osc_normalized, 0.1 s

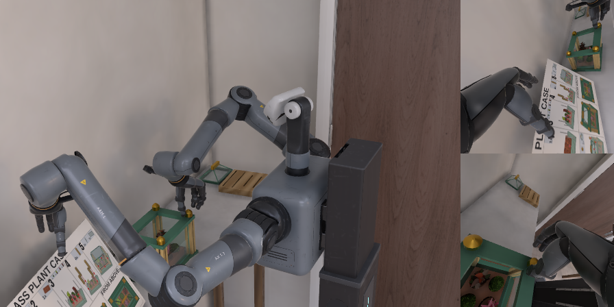R 411 -5 174, 0 1 -100, -14 -99 -1, 43, tips 16 13 124, 26 73 125, 6 73 125, -13 40 66. L 449 500 333, 1 -1 -100, -76 64 -1, 96, tips 17 13 122, 29 -106 123, 6 -107 125, -18 -107 121. Camera -451 1290 1015, 44 -81 -39, -88 -47 -3

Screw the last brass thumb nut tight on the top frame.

[0.007, -0.027, -0.002, 0.000, 0.000, 0.000, 0.42, 0.001, 0.014, -0.004, 0.000, 0.000, 0.000, 0.000, 0.000, 0.000, 0.000, 0.000, 0.000, 0.001, 0.000, 0.000, 0.000, 0.000, 0.000, -1.00, 0.000, 0.000, 0.000, 0.000, 0.000, 0.000, 0.000, 0.000, 0.000, 0.000, 0.000, 0.000]
